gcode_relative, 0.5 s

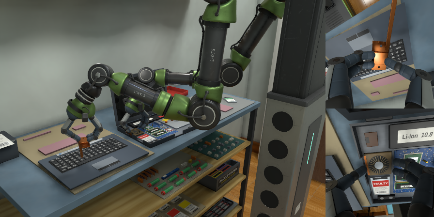R 492 154 870, 0 -1 -100, -8 -100 1, 53, tips 0 -35 133, 12 34 134, -12 34 134. L 403 472 963, 0 0 -100, 50 86 0, 19, tips 0 18 129, 12 -18 131, -12 -18 130. Base. Camera -412 984 1441, 62 -69 -36, -74 -67 2

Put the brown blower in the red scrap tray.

T1 G91 G1 X0.7 Y0.0 Z-7.5 A0.0 B0.0 C0.0 S43.5
T1 M100 (thumb) 0.0 5.6 -4.2
T1 M100 (index) 0.0 -5.5 -3.8
T1 M100 (middle) 0.0 -5.1 -3.9
T2 G91 G1 X0.0 Y0.0 Z0.0 A0.0 B0.0 C0.0 S3.8
